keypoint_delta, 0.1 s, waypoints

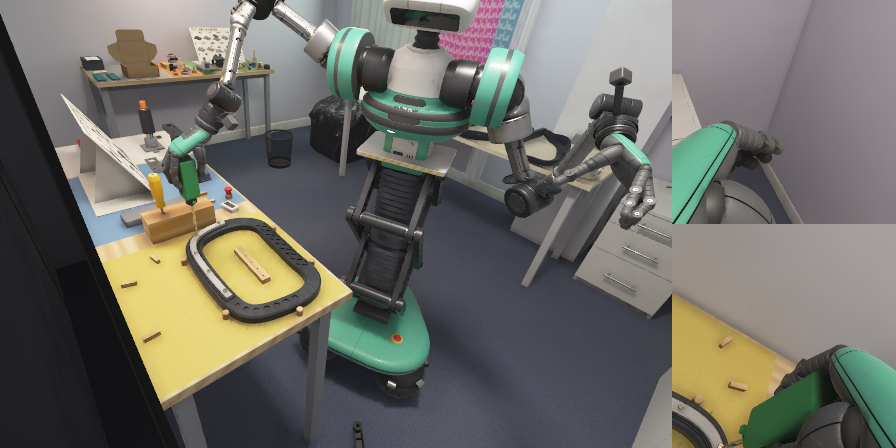R -335 440 796, -2 100 0, -85 -1 -53, 37, tips 9 28 126, 22 78 127, 5 81 128, -13 84 122, -28 86 109. L 453 259 511, -72 59 -37, -46 0 89, 96, tips 15 12 123, 21 -106 124, 4 -106 125, -13 -107 122, -28 -104 102. Base. Camera 656, 5 56 82, 100 -8 0

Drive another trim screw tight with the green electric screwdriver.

R500500499488500492512500508t502523494i500492499m499489498r500501500l500501499 L500500500 B500500500
